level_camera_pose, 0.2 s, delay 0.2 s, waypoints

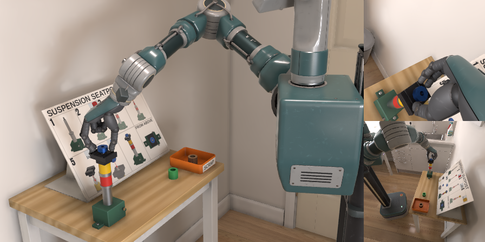R -224 487 1105, 0 100 1, -100 0 9, 34, tips 15 22 124, 24 71 125, 6 72 126, -10 40 66, -21 39 59. Base. Camera 1469, -1 36 93, 100 3 0
R444622526500600501400500509034t500500500i500500500m500500500r500500500l500500500 B500500500

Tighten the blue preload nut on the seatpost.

R444622526500600501415500447034i500499500m500500499r500500501l501500499
